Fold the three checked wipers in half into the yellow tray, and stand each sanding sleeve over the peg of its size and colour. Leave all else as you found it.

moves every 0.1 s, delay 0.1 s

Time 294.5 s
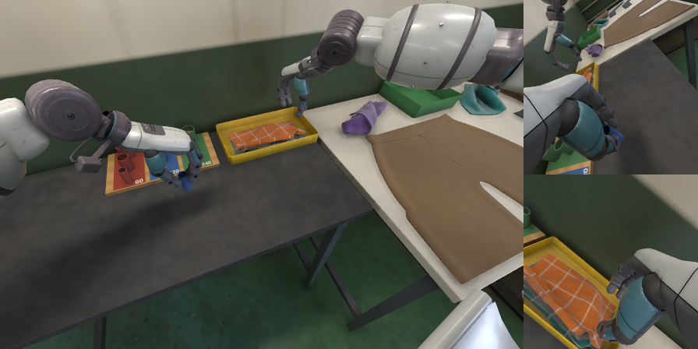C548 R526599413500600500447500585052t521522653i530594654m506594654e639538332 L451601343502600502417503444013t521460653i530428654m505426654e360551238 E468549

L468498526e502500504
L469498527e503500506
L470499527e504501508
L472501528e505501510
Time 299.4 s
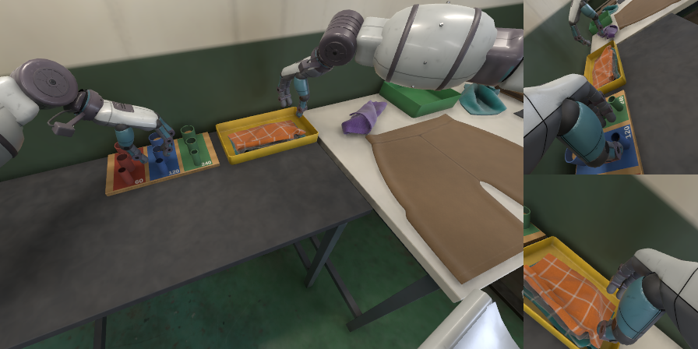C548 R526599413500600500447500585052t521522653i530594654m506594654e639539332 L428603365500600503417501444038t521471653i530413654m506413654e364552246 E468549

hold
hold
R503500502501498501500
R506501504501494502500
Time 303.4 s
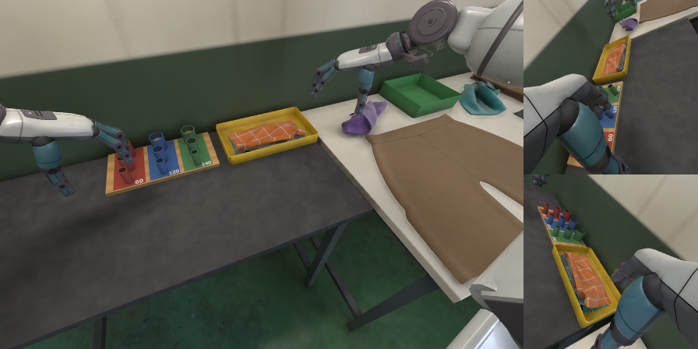C548 R557585399486599507413484547119t521487652i530627654m506629654e663530302 L411588330500600501439500421111t521508653i530377655m506377654e349542206 E468549

R504494478498507495500e508495484 L484496472499494500500m500493500
R503497483498505496500 L488498478499496500500
R502498488498503497500 L491499484499497500500t500501500i500499500
R501500494 L496500492
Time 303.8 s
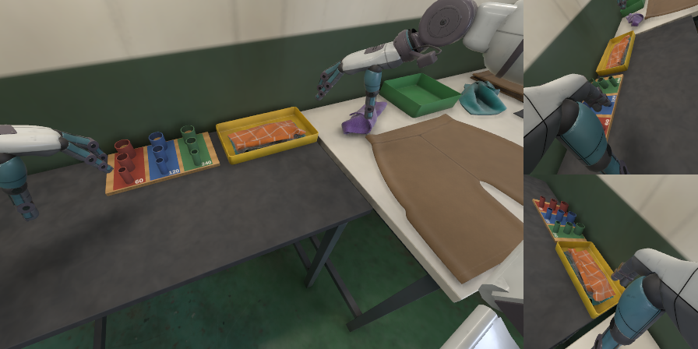C548 R559583392492600506416490554119t521487652i530630654m506630654e665528296 L405586319500600500445500416119t522514652i530370654m506370654e348541193 E468549

L499500498
Le500496501
L500500501500500500500
hold
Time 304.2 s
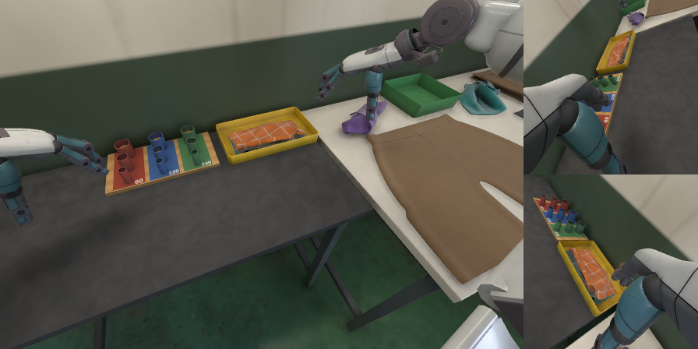C548 R559584391493600505416491554119t521487652i530630654m506630654e665528296 L405586319500600500445500416119t522514652i530370654m506370654e348540192 E468549

hold
hold
R500500500
hold
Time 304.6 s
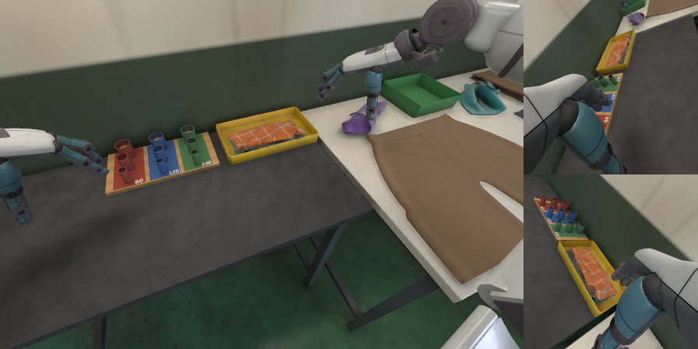C548 R559584391493600505416491554119t521487652i530630654m506630654e665528296 L405586319500600500445500416119t522514652i530370654m506370654e348540192 E468549

hold
hold
hold
hold
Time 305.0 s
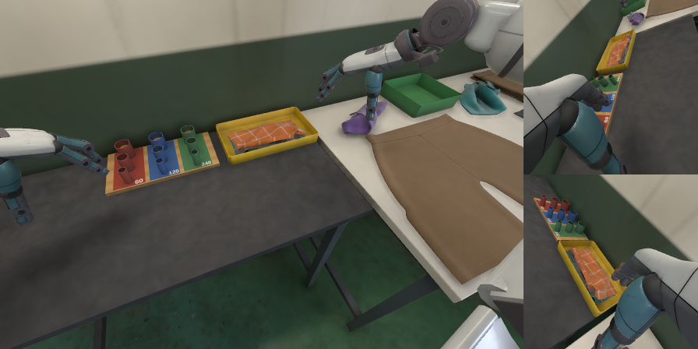C548 R559584391493600505416491554119t521487652i530630654m506630654e665528296 L405586319500600500445500416119t522514652i530370654m506370654e348540192 E468549

done
